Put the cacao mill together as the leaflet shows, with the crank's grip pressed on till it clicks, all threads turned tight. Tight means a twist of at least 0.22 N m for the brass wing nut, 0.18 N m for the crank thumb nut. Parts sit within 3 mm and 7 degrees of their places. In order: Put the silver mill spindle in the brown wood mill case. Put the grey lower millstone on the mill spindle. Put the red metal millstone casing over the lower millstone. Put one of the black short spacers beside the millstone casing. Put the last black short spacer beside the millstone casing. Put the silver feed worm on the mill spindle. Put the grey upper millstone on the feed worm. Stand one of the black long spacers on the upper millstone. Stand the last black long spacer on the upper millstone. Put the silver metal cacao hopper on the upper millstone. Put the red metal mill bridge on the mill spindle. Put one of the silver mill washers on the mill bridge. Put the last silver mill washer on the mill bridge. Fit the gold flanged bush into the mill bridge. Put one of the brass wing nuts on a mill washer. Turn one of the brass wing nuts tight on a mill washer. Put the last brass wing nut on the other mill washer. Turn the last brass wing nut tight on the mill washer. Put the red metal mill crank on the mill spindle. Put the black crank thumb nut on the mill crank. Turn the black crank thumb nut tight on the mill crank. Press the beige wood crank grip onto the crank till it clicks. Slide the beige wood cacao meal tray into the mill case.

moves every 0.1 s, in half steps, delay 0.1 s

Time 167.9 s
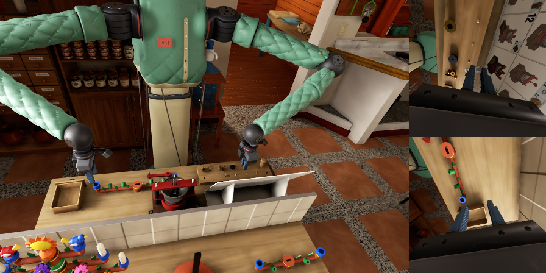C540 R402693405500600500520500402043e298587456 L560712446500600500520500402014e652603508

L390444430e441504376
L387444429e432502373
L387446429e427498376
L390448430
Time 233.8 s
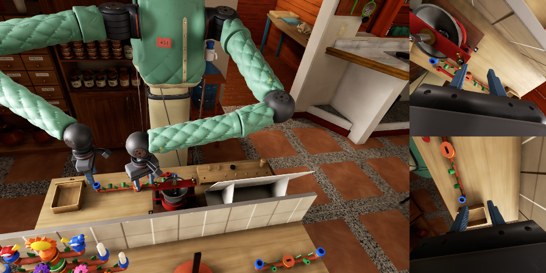C540 R402693406500600500520500402043e298586456 L455690398500600500420500439046e575609433

L530496516500490500500
L539498502500488500500
L538498488500488500500
L534498476502490499500
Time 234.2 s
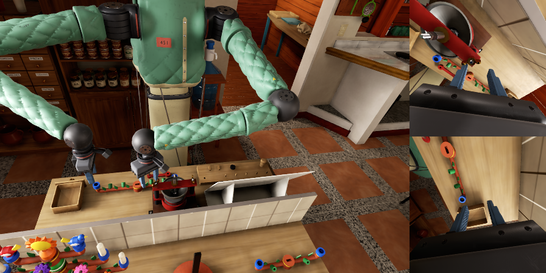C540 R402693406500600500520500402043e298586456 L461690400500600500425500433045e581609436

L525498467500490500500
L514498464500490500500
L498498469500490500500
L484498476500490500500
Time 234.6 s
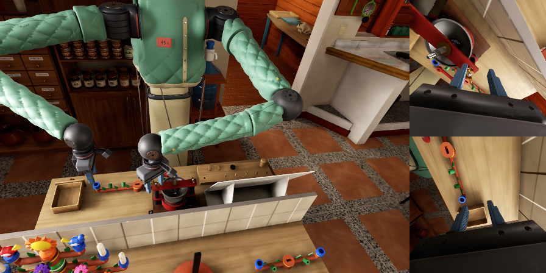C540 R402693405500600500520500402043e298586456 L465690393500600501431500428046e581609436

L475496487497490499500
L468496500498490501500
L467496515498490501500e465508488
L472498526500488500500e472506490
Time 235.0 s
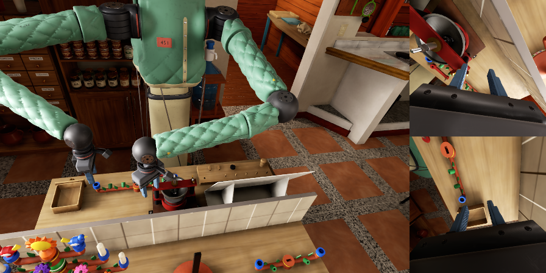C540 R402693405500600500520500402043e298586456 L460690391500600500436500423047e576610434

L479496534500488500500
L493498536500490500500
L510498532500490500500
L523498526501490502500
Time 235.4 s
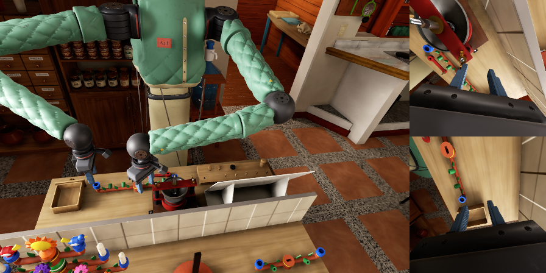C540 R402693405500600500520500402043e298586456 L456690396500600500442500419045e576611434

L535498516501488502500
L541498504500488500500
L541498489500490500500
L537498478500490500500
